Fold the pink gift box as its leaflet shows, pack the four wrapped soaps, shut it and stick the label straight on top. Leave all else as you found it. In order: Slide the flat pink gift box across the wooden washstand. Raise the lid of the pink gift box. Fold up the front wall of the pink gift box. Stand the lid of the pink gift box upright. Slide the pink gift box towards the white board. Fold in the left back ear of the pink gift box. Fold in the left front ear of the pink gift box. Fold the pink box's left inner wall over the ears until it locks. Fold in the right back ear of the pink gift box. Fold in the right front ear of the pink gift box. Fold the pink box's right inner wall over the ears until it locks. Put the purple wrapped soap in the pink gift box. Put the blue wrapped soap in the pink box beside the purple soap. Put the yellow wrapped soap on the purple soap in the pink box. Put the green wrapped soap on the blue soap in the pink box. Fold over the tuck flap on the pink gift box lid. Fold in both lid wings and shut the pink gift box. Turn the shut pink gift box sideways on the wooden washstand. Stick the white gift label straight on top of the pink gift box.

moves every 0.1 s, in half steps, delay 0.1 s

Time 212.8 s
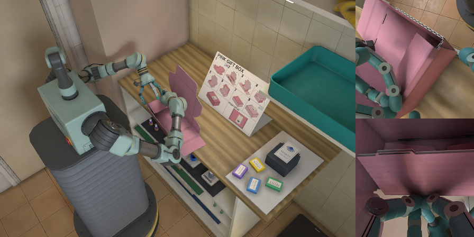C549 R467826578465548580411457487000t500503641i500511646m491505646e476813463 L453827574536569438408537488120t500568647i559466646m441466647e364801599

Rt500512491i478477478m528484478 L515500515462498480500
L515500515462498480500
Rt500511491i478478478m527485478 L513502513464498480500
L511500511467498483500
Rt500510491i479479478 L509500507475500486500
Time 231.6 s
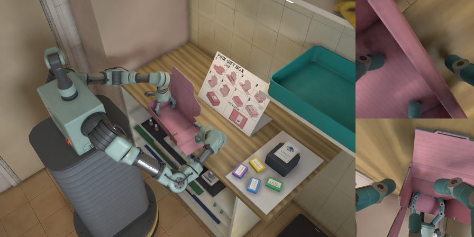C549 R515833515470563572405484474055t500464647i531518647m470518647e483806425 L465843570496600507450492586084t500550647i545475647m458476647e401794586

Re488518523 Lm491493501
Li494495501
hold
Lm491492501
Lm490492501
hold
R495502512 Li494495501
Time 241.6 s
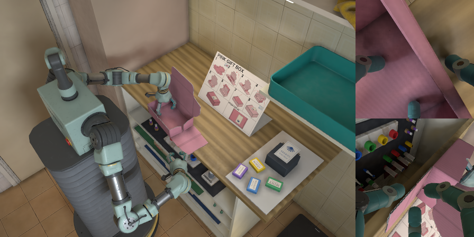C549 R484842482492540591496408540029t500477646i520511647m480511647e431818389 L466843569496600506448492585081t500550647i542475646m460476646e401795585

R500498502 Lm500500501
Li511504501m499500501
R498502504500502500500 Lm498499501
R496516504500510500500 Lm497499501
R493534505502520500500 Lm496499501
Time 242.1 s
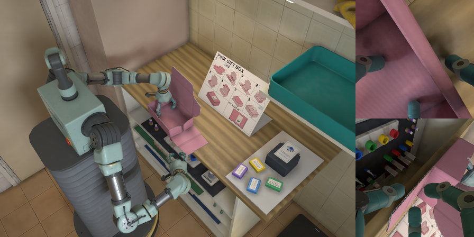C549 R484842482492540591497408540029t500477646i520511647m480512647e430818389 L466843569496600506448492585081t500550647i543475647m461476646e401795585

R491552507504532500500 Li511505501m495499501
R489562509504538498500 Li512505501m494498501
R489560507502538498500 Lm493498501
R495548508502530500500 Lm493498501
R509526511500518500500 Li509503501m493498501
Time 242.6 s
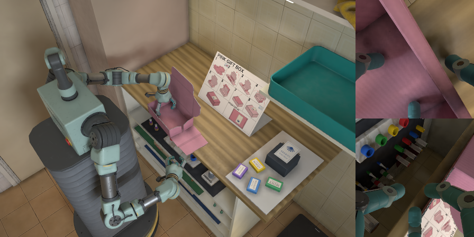C549 R483854483514538592506407537030t500477646i520511647m480512647e414824397 L465843569496600506449492585084t500550647i546476646m459476646e401795585

R524510518500508500500e507516531 Li507502501m493498501
R540500526 Li505502501m492498501
R545496530 Li503503501
R544496528 Li501503501m491498501
R534490523 Li499502502
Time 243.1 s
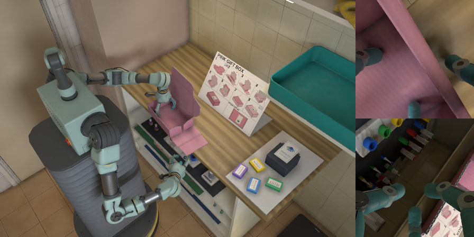C549 R489856487519537591508407537030t500477646i520511647m480512647e414828404 L465843569496600507449492586087t500550647i552478646m459476646e401795585

R521478514 Li498502502
R512464505500496500500 Li497501502m490497502
R508454499500486500500 Li496501502m490496502
R510452497498476500500 Li495500502m490496502
R512452501498466500500e590470464 Li494500501m489496501
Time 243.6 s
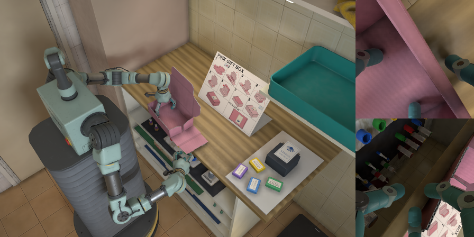C549 R493851489515537591506407537029t500477646i520511647m480511647e421827403 L465843569496600507449492586087t500550647i550478647m458476646e401795585

R514454503496462500500e601466471 Li493500501
R513458507496462500500e598466479 Li492500501
R513464509494466499500e592468487 Li491499501
R511468513492470501500e583470494 Li490499501m489495501
R511470513492472499500 Li489499501
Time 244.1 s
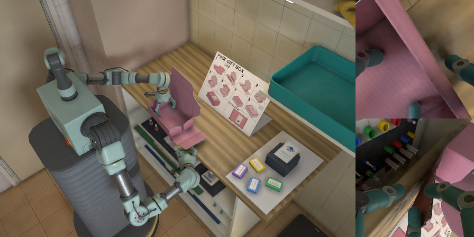C549 R496842490492540591496408540029t500477646i520511647m480511647e441821397 L465843569496600507450492586087t500550647i549477647m457476646e401795585

R511470515492470499500i500501500 Li489498501
R512470517492470497500m499501500 Li488498501
R512470519490470497500 Li487498501
R512470521490470497500t500497500i501503499m496503500 Li486498500m490495501
R512470523488470497500 Li485498500
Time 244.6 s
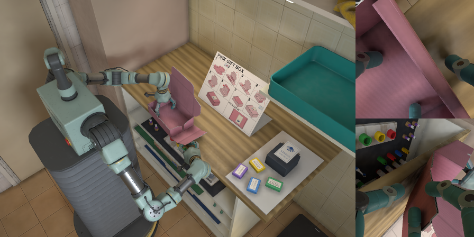C549 R497836493473546585486411544031t500477646i522511647m480511646e457814398 L465843569496600507450492586088t500550647i548475647m455475646e401795586

R514470525488470497500i500504499 Lm491495501
R515468530490472497500m498502500 Li489499500m493496501
R511466531490474495500t500497500i501504499m497502500 Li493500501
R500460538490480495500i501504500m498501500 Li496499501m496498501
R490454545489484493500t500495500i503506500m497502500 Li498499502m498499502
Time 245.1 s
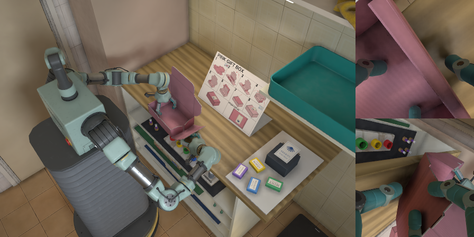C549 R500830498458553573473415546040t500473646i525513646m475514646e473807405 L465843570497600507450492586085t500550647i536474646m451472646e401795586

R479452554489492493500i503505500m498501500 Li500499502m499500502
R474454558489496493500t500495500i505506500m496502500 Li501498502m500500502
R470460559487498493500i505505500 Li503498502m501501501
R470466561483500490500t500495500i507506501m495503500 Li504498502m501501501
R470474561481500488500t500496500i506505501e531490555 Li505498502m502502501
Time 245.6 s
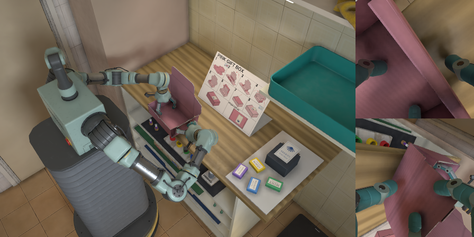C549 R495822508457562566466421552052t500466646i530519646m471517647e482802412 L465843570497600507449492586084t500550647i536474646m452472647e401795586

R473480556483500488500i505504501 Li507498502m503502501
R480488536489500493500 Li508498502m503503501
Ri502501500 Li509499502m503503501
Ri501500500 Li510499502m504504501
Ri500500501 Li511499502m504504501
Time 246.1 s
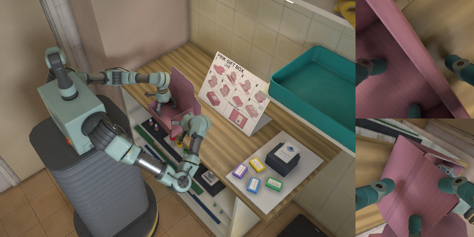C549 R491819517461570560462429559061t500463646i535521646m468519647e487800421 L466843570497600507449492586084t500550647i538474646m453472647e401795586

R498498502i499499501 Li512499502m505505501
R498498504498500498500t500497500i501500500m498501500 Li513499502
R498498518494498495500 Li514499502m505505501
R499498530489494493500t500496500i503501500m497502500 Li515499502m506505501
R498500538487494491500t500496500i504502500m496502500 Li516498502
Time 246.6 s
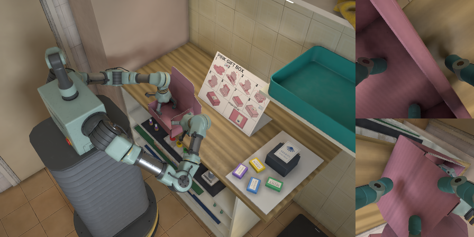C549 R491819517462572558460430560064t500461646i535520647m467520647e487800421 L466843570497600507449492586084t500550647i539475646m454473647e401795585

R495502536485496491500i504503500 Li517498501m506506500
R491504529485500491500t500497500i504503500m497502500 Li518498501m506506500
R488504525485500491500i502503500 Li518498501
R486506523487500491500 Li519498501m505506500
R484508523487500489500i499503500 Li520498501
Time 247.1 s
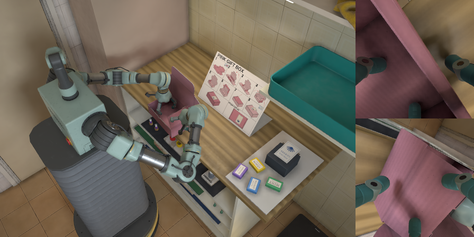C549 R491820523465580549455440566073t500456646i541522646m463522646e491797431 L466843570496600507449492585082t500550647i540475646m457476646e401795585

R484510523487500491500m498501500 Li521498501
R484510521487502491500i498502500 Li522498501m503503501
R486512519487500491500i497502500 Li523498500m502502501
R489512515487500491500 Li522497500
R491514511487500491500 Li519497500
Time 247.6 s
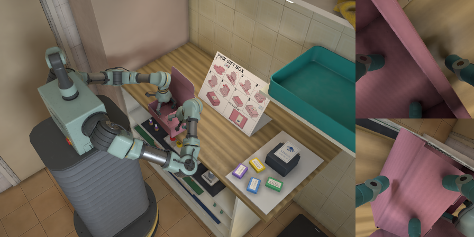C549 R488823527471586541451450571074t500456646i540524646m462522646e493795437 L466843570496600507449492585085t500550647i546476646m458477647e401794585

R493514509487500493500i498500501 Lm502501501
R493516507489500493500i498499501m498501501 Li511498500
R495518506489500493500i498498501 Li508499500m502501501
R493520507489500493500m499501501 Li504500501
R493522509489500491500t500502500i498497499m501499500 Li500502501
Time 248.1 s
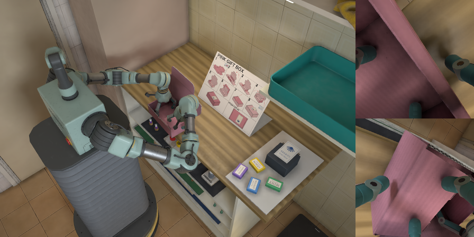C549 R487826528476591534448459575073t500456646i538524647m462522647e494794442 L466843570496600507449492585093t500550647i558474646m457476646e401794585

R495522508487500491500t500504500i495495499m505497500 Li495500502m502500501
R502520504485500491500t500509498i489492497m512493497 Li492501502
R504518502479500488500t500516496i481488494m521488494 Li489501502
R506520503477500486500t500521494i475485490m526484490e506488541 Li488504501m503499501
R504516502481500486500t500495502i507503502m494502502e503492534 Li486505501
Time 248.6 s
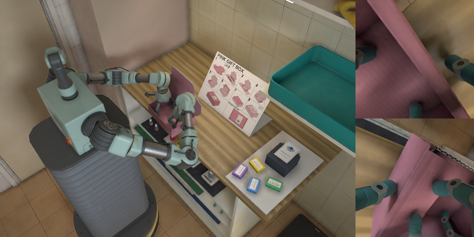C549 R487830529483596524445471578044t500468644i524515643m475516643e495793446 L465843570496600507449492586094t500550647i557473646m455476646e401795585

R502510502t500489503i516508505m484507505e500498522 Li484505501
Rt500486504i523511507m478510507e499500510 Li482506501
R500504500498500500500t500495501i516506503m484506503 Li480506501m506498501
Rt500501500i510503501m489503501 Li478506500
R500500500t500502500i506502500 Li479505500m506497501
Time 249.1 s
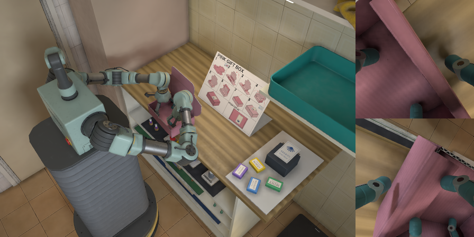C549 R488832529488598518444479580072t500459647i540523648m461523648e495792451 L465843570496600507449492586090t500550647i552475646m454476646e401795585

R500506502492500495500t500504500i497498499m502497499 Li480504500
R502516504485500489500t500501500i494496499m506496499 Li482502500m507497501
R501524506475500484500t500507498i491495498m509494498 Lm507497502
R503528506472500481500t500516495i481489495m519488495 Li489501501
R503526506475500484500t500519494i478487493m522487493 Li492500501
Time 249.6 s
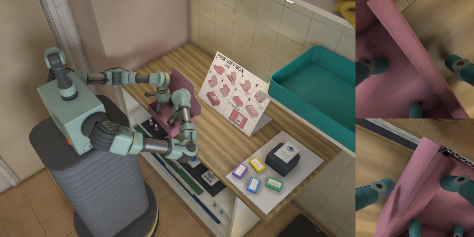C549 R488835529494599509443489581064t500465646i536522646m464522646e496790454 L465843570497600508449492586080t500550647i536477646m455475646e401795586

R506526503t500521493i474484490m526484490 Li496500501
R506520501t500517494m519488492 Li499499502m506498501
R506518501i489492495m511492495 Li502498502
R506514501t500518494i490491495m510491495 Li504498502
R506514501 Li506497502
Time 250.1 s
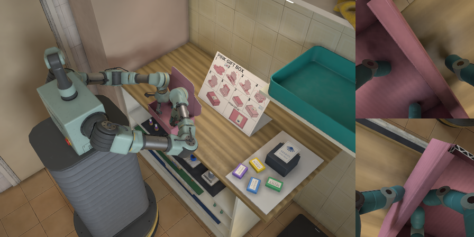C549 R490838529500600501443500582021t500479642i513512639m488512639e496789460 L465843570497600508449491585078t500550647i533477646m456475647e401795586

R506512501m508490496 Li508497502m507498501
R506512501 Li510496502
R508512501 Li512496502
R508512499 Li514495502
R510512499 Li516495502
R510512499 Li517495502
